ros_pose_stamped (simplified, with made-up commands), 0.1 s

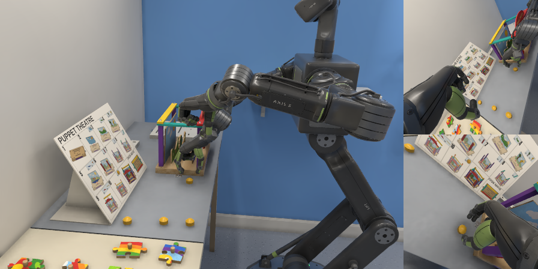R 470 119 855, 0 0 -100, 100 -1 0, 43, tips 15 18 124, 24 76 125, 6 76 125, -10 41 66, -21 39 60. L 423 408 1101, 21 -17 -96, -73 63 -27, 26, tips 16 -18 107, 16 -76 108, 6 -43 74, -10 -40 66, -21 -39 59. Base. Camera 317 1334 1413, 9 -94 -32, -99 -10 2
right_pose: {position: {x: 0.4703, y: 0.1187, z: 0.8546}, orientation: {x: -0.710, y: -0.705, z: 0.001, w: 0.002}}
right_gripper: {position: 0.0427}
right_thumb: {thumb_x: 0.0149, thumb_y: 0.0182, thumb_z: 0.1241}
right_index: {index_x: 0.0235, index_y: 0.0758, index_z: 0.1253}
right_middle: {middle_x: 0.0064, middle_y: 0.0759, middle_z: 0.1251}
right_ring: {ring_x: -0.0097, ring_y: 0.0405, ring_z: 0.0663}
right_little: {little_x: -0.0214, little_y: 0.0392, little_z: 0.0596}
left_pose: {position: {x: 0.4229, y: 0.4085, z: 1.1006}, orientation: {x: -0.414, y: 0.900, z: -0.124, w: 0.058}}
left_gripper: {position: 0.0261}
left_thumb: {thumb_x: 0.0162, thumb_y: -0.0183, thumb_z: 0.1066}
left_index: {index_x: 0.0162, index_y: -0.0758, index_z: 0.1076}
left_middle: {middle_x: 0.0064, middle_y: -0.0431, middle_z: 0.0741}
left_ring: {ring_x: -0.0098, ring_y: -0.0404, ring_z: 0.0660}
left_little: {little_x: -0.0215, little_y: -0.0388, little_z: 0.0595}
base: {forward: 0.0000, left: 0.0000, turn_left: 0.000}

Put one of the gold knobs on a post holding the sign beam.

right_pose: {position: {x: 0.4706, y: 0.1189, z: 0.8454}, orientation: {x: -0.710, y: -0.705, z: 0.000, w: 0.002}}
right_gripper: {position: 0.0426}
right_thumb: {thumb_x: 0.0151, thumb_y: 0.0183, thumb_z: 0.1241}
right_index: {index_x: 0.0235, index_y: 0.0763, index_z: 0.1253}
right_middle: {middle_x: 0.0064, middle_y: 0.0757, middle_z: 0.1247}
right_ring: {ring_x: -0.0097, ring_y: 0.0406, ring_z: 0.0664}
right_little: {little_x: -0.0211, little_y: 0.0393, little_z: 0.0603}
left_pose: {position: {x: 0.4228, y: 0.4084, z: 1.1005}, orientation: {x: -0.414, y: 0.900, z: -0.124, w: 0.058}}
left_gripper: {position: 0.0266}
left_thumb: {thumb_x: 0.0159, thumb_y: -0.0184, thumb_z: 0.1065}
left_index: {index_x: 0.0160, index_y: -0.0757, index_z: 0.1075}
left_middle: {middle_x: 0.0064, middle_y: -0.0436, middle_z: 0.0736}
left_ring: {ring_x: -0.0098, ring_y: -0.0403, ring_z: 0.0652}
left_little: {little_x: -0.0213, little_y: -0.0388, little_z: 0.0596}
base: {forward: 0.0001, left: -0.0003, turn_left: 0.000}
